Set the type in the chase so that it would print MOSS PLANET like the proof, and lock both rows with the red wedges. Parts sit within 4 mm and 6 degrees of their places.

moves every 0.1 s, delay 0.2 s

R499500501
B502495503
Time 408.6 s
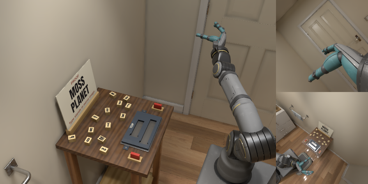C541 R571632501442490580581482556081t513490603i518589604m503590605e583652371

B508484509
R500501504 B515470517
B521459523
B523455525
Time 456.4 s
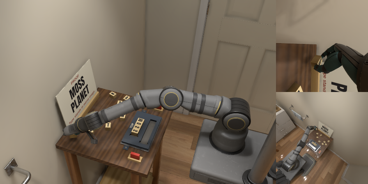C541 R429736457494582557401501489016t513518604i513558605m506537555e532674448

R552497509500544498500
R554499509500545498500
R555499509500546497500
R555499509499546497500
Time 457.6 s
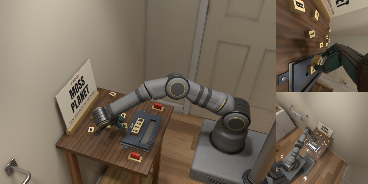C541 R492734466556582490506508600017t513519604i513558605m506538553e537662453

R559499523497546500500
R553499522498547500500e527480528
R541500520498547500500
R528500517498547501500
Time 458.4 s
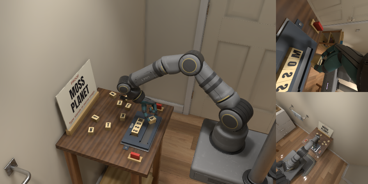C541 R518734477514581443591512541017t513519604i513558605m506538553e554653474

R507499509500544502500e542505535
R506499508500542502500e544505531
R505499506500534501500e538505524
R504500505500524501500e529505517
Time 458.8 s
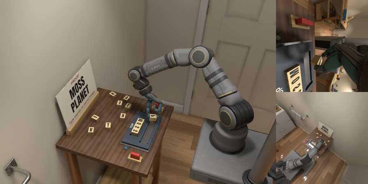C541 R519734481480581445598515486017t513519604i513558605m506538553e569655487

R502502502500513500500e517506510
R500505501
R500511500499501500500e504512508
R500515501e504517511
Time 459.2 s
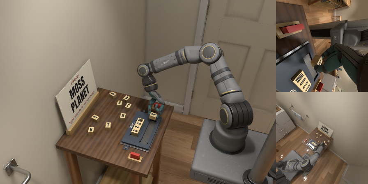C541 R520735482468581451592515465017t513519604i513558605m506538553e577657492

R500514500e504516510
R500510500e503512507
R500505500e502507504
hold
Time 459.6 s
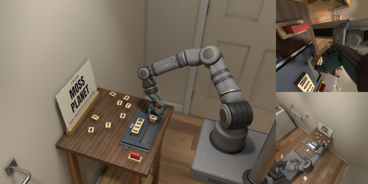C541 R520740482468580450592515465017t513519604i513558605m506538553e578662495

hold
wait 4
R499500499
hold
hold
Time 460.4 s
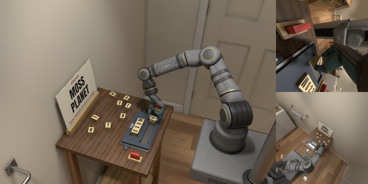C541 R520740482468580450592515465017t513519604i513558605m506538553e578663495

hold
R500500500
R500502500
R499504501501500501500e502504502
R500505501e503507504
R502503500500500500500e505506504
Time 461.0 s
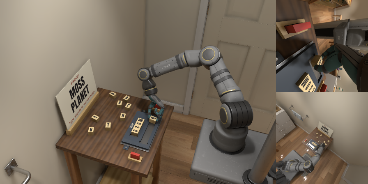C541 R520741482468580450592516465017t513519604i513558605m506538553e578663496

R502503500499500497500e502511505
R500503501497500492500e494519505
R498504502497500489500
R497505503496500489500
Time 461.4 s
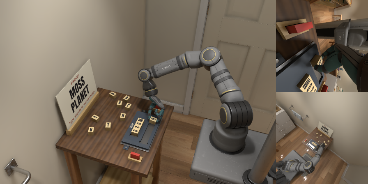C541 R520742482470581449593512465017t513518604i513557605m506538553e579668497

R498505503497500492500
R499505502
R500503501
R500501501
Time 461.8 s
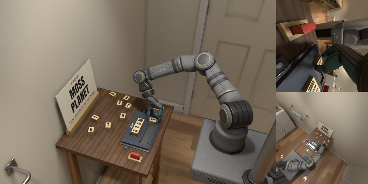C541 R520744483479582446593501464017t513518604i513557605m506538553e573673497

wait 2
Rt501512497i501489497
R500499500t500504499i500496499
Rt500499500i500501500
Rt500499500
R500497500t500498500i500502500
R499493500t500498500i500502500
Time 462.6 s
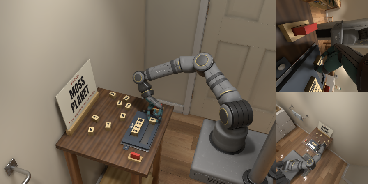C541 R520744483479582446593500464019t512517604i512559605m506538553e573673497

R499486501501499500500t500494500i500507500m500500501
R497481502503497499500t500492500i500509500m500499505
R493482505508490498500t500494500m500498506
R487487508514483496500m500499506
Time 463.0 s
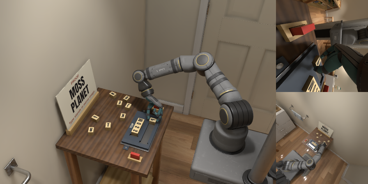C541 R520741483480582447594501465025t512513604i512563605m506538553e573671497

R482493511521475496500m499500505
R479496514525470497500
R478498515528467500500m500500503
R478499515529466503500
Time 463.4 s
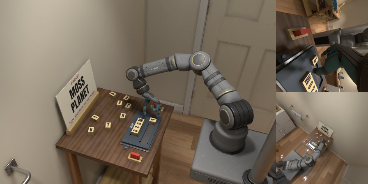C541 R515737487494592460599501488031t512509604i512569605m505536560e562667490

R479499515530465506500m500500501
R479499516529465509500
R480500516527465512500e503478489
R481500517525466515500e510478493
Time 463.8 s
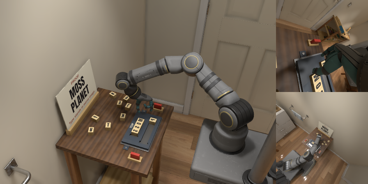C541 R508737494501600495595501531031t512509604i512569605m505536562e556661482

R482501517524466518500
R483501518522466520500
R484501517519467522500
R485502517515469521500
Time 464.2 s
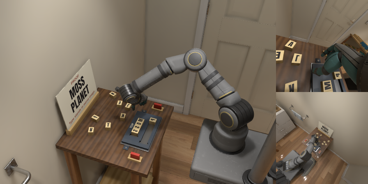C541 R500737501478595523573501568032t512509604i512569605m505536562e560653480

R489506513510475518500
R492510509506482513500
R496510505503491508500
R498508503
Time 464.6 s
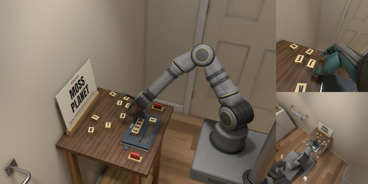C541 R494739507445580525541500591032t512509604i512569605m505536562e566648480

R499504501501499501500
hold
hold
hold
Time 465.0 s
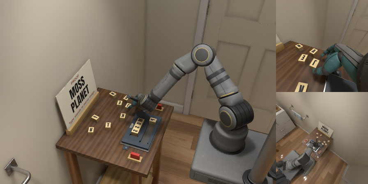C541 R493741507442578524538500593032t512509604i512569605m505536562e565650481

hold
R496507503t500506500i500495500e497509506
R491513505
R490515506i500495500
R492511504t500504500i500495500
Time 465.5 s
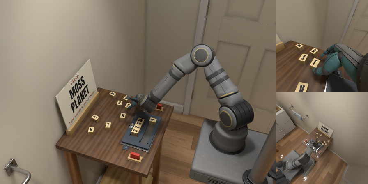C541 R491744508442578524538500592025t512513604i512565605m505536562e564652482

R496506502t500504500i500495500
Rt500504500i500495500
Rt500504500i500495500
Rt500504500i500495500
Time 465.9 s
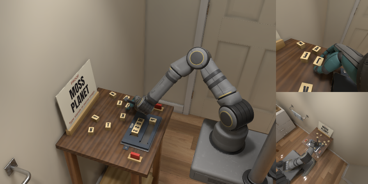C541 R489746509442578524538500592020t512516604i512561605m505536562e562655483

Rt501500500i500499500
Rt501506499i501493499m500500499
Rt501512497i502488496m500500497
Rt501516496i502484495
Rm500500497
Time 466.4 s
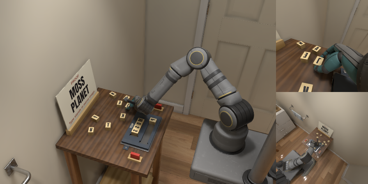C541 R489746509442578524538500592017t513518604i513559605m505536562e562655483

R500499500t501517496i502485496m500500497
R500496501
R500492500m500500497
R501483499499501500500
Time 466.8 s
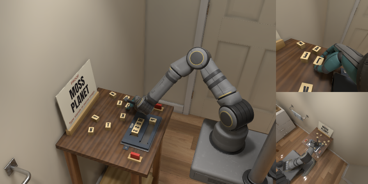C541 R489746509442578524538500592016t513519604i513558605m505536558e562655483

R502475496499504500500
R507472490499513501500t501516496i502484496m500500498
R514477482498523501500
R520486472497534502500
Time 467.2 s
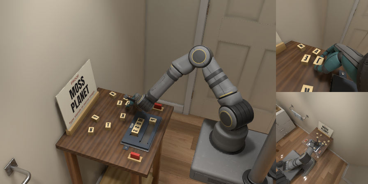C541 R491738508443578527544501590016t513519604i513558605m505536555e564650481

R524493466497542502500m500501499e479509491
R526498462497546502500e475516493
R527500462497547503500
R527501462498548504500
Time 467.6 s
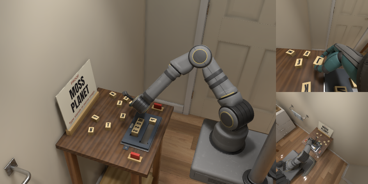C541 R498734499455577545575506566016t513519604i513558605m505537554e558651477

R528501463498548504500
R527500463499547504500
R525500466500545503500
R521500472500538503500
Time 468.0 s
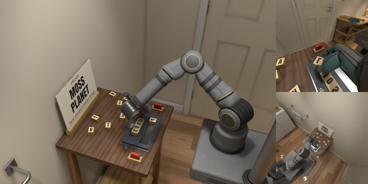C541 R508734486483577561599512512016t513519604i513558605m505537554e552656475

R516500479500529502500e499507504
R510502488500517501500
R505504495500509500500
R502510499
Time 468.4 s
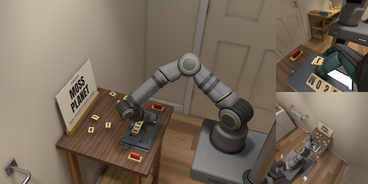C541 R516734475508577563594515469016t513519604i513558605m505537554e551659475

R500515500
R500515500
R500511500
hold
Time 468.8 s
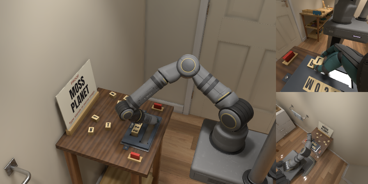C541 R517738475512577563592515464016t513519604i513558605m505537554e549661476

hold
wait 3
R500501501
R500503501
R499506502
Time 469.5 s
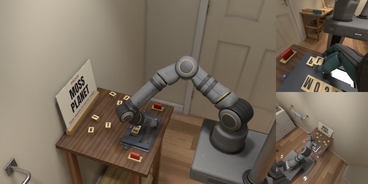C541 R517740475512577563592515464016t513519604i513558605m505537554e549662476

R500505501
R502503500500500499500
R503502500499500496500
R501503501497500492500
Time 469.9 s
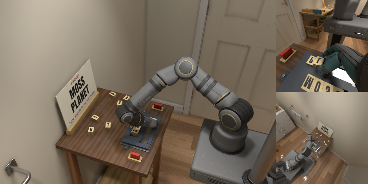C541 R517742475512577563592515464016t513519604i513558605m505537554e548663476

R498505503496501490500
R498506503496500489500
R498505503497500492500e491509493
R499504502e494502493
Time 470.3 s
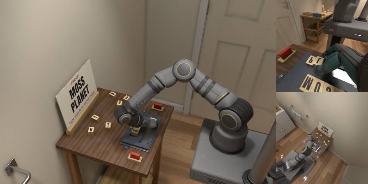C541 R517743475519578560593505464016t513519604i513558605m505537554e546668475

R500502502e497498495
hold
hold
Rt501515497i502485496m500501499
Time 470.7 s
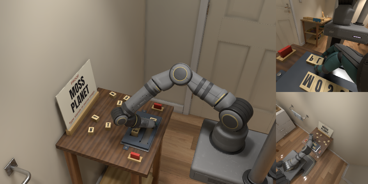C541 R517745476523578559593499464016t513519604i513558605m505537554e544668473

R500500502t500507499i501493499
Rt500499500i500501500m500499500
Rm500499501
R500499501t500498500i500501500
R501497501t500498500i500501500
R500494501t500496500i500503500
R500487502500499500500t500491500i500510500m500500503
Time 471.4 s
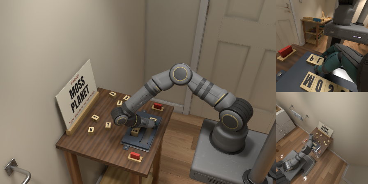C541 R517744476523578559593499464020t513517604i512560606m505537554e544668473

R498482505500496500500t500493500m500500505e503486495
R493482513501488500500m500500505e502483491
R487487523501480500500m500500505e502484491
R481492535501470500500m500500504e504487496
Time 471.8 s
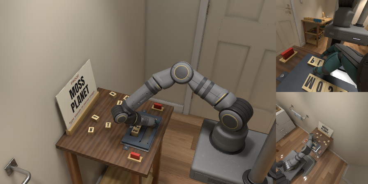C541 R516740477521578559594500467030t512510604i512569606m505537557e545663472

R477496544500463500500
R474499549500458500500m500500502
R473500551501456500500
R472500552501455501500
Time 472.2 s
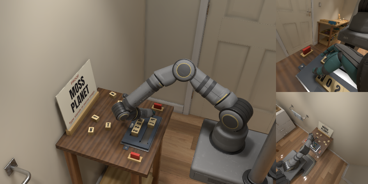C541 R509737490498577563600500504032t512509604i512570606m505537562e547659471

R473500553501455501500
R474500551500457501500
R476501546500461501500
R481505536500469501500
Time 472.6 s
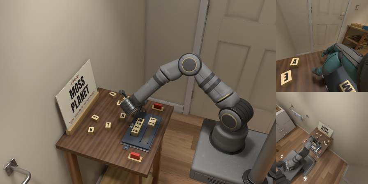C541 R498737509464577553583500556032t512509604i512570606m505537562e555653475

R487509525500478501500
R493509513500488501500
R497507506
hold
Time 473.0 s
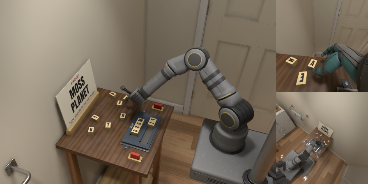C541 R491739521447576537557500582032t512509604i512570606m505537562e559652478

hold
hold
R500500500
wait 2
R496507503t500505500i500496500
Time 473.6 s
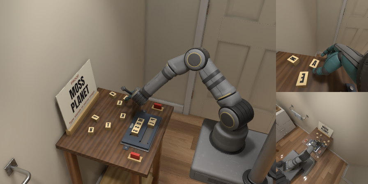C541 R490741522446576536556500583032t512509604i512570606m505537562e559653479

R492514505e494515507
R491515506t500505500i500496500
R494511505t500504500i500495500
R497506503t500504500i500495500
Rt500504500i500494500
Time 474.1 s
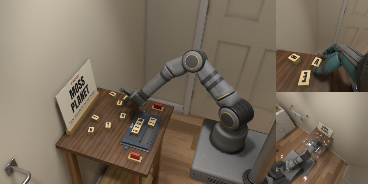C541 R488745524446576536556500583025t513514604i512566606m505537562e557657481

Rt500504500i500494500
R500499500t500504500i500493500
Rt500504500i500493500
Rt500503500i501495499
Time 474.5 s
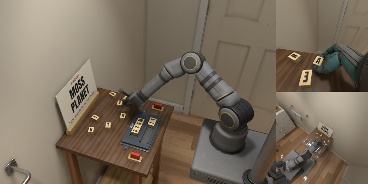C541 R487746524446576536556500583019t513517604i512560606m505537562e556658481

Rt501509498i502490497m500500498
Rt501516496i502485495m500500497
Rt501517495i502485495
Rt501518495i502484495m500500497
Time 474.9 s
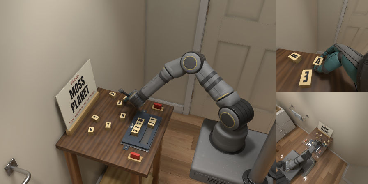C541 R487746524446576536556500583017t513517605i513557605m505537562e556658481

R500497500m500500497
R500492500
R501483499500498500500t501516496m500500497
R503475497500496500500
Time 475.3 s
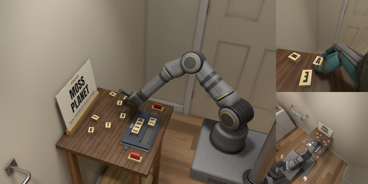C541 R487745524446576536556500583016t513519604i513557605m505537558e557657481

R507473489499488500500
R512476480498478501500t502517496m500500498
R519484471497467501500
R523492464497460501500e544467491
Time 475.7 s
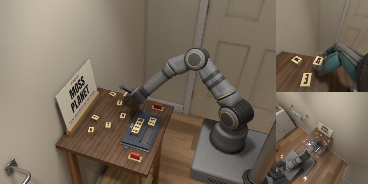C541 R489736520441576527544501590016t513518604i513557605m505537555e563648478

R525498459496456501500m500501498e547475496
R526501457495454500500e549485503
R526502456495453499500e553495512
R525502456495453498500e559508522
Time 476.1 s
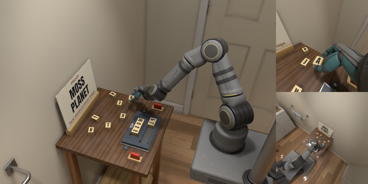C541 R496734507435576496500505600016t513518604i513557605m505537553e580638476

R523500456495453498500
R521499458496453498500
R520498459497454498500
R519498462497456498500
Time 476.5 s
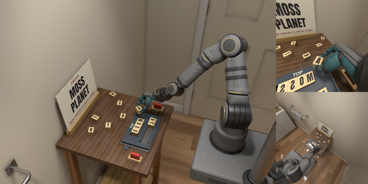C541 R505735489451576457445511583017t513518604i513557605m505538552e600643484

R516497469498464499500
R511498477498473499500
R505500486499484500500
R501504493499492500500
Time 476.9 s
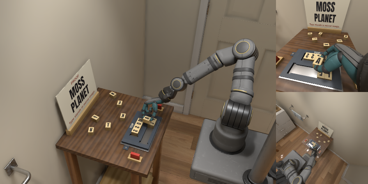C541 R514734474483575437411515542017t513518604i513557605m505538552e612654491

R500510498
R499515501
R499514501
R499511500
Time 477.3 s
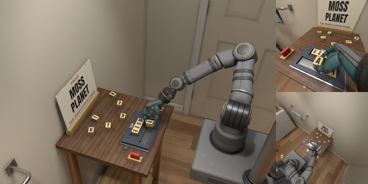C541 R514737472488575435408516535017t513518604i513557605m505538552e612658493

hold
hold
hold
hold
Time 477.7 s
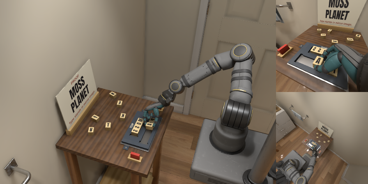C541 R514740472488575435408516535017t513518604i513557605m505538552e611660494

hold
R500501500
R500504501
R500506501499499499500
R499506501
R498503501500500500500
R498502501501500503500
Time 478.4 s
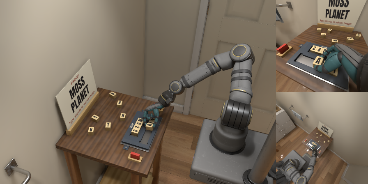C541 R514742472488575434408516535017t513518604i513557605m505538552e610661495

R500503501503500508500
R502504501504500510500
R503505501504500511500
R503505501503500508500
